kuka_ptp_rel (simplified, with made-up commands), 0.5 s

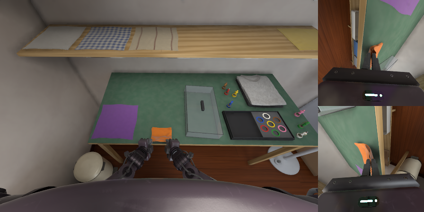R joints -6 27 -56 90 23 -24 -44, 405 -53 43, 70 26 -67, -71 12 -70, 4. L joints -12 23 -47 91 18 -22 -51, 407 54 43, 70 -27 -66, 71 11 70, 4. Torso joints 901. Base. Head 0 54. Camera 125 0 822, 58 0 -81, 0 -100 0

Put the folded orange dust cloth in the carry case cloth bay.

R: PTP_REL {A1 0.62, A2 1.17, A3 1.78, A4 2.92, A5 -4.77, A6 -4.72, A7 1.99}
R: GRIP(0.0)
L: PTP_REL {A1 0.55, A2 0.80, A3 1.55, A4 2.84, A5 -3.94, A6 -5.43, A7 1.83}
L: GRIP(6.6)
